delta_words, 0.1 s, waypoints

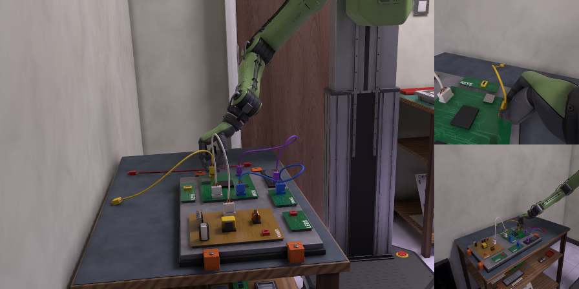R -36 429 1285, -4 90 -43, -100 -3 2, 6, tips 15 32 124, 16 59 125, 6 45 63, -10 44 56. Base. Camera 1271, -1 27 96, 100 5 0

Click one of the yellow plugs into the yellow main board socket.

R left 1 down 3 tipaway 0 close 6t502522492i504476490m500500500r500500500 B500500500
